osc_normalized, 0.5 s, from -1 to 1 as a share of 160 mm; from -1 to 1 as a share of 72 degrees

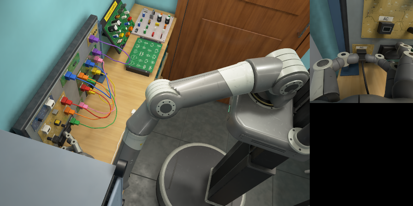R 737 363 916, 98 -7 -17, -6 -100 2, 12, tips 0 -18 154, 30 98 175, 0 17 158, -30 95 176. Base. Camera 342 651 1946, 8 -56 -83, -95 -31 11

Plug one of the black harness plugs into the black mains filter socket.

[-0.098, 0.003, -0.001, 0.000, 0.000, 0.000, 1.00, 0.000, 0.000, 0.000, 0.000, 0.000, 0.000, 0.000, 0.000, 0.000, 0.000, 0.000, 0.000, 0.004, 0.000, -0.001]
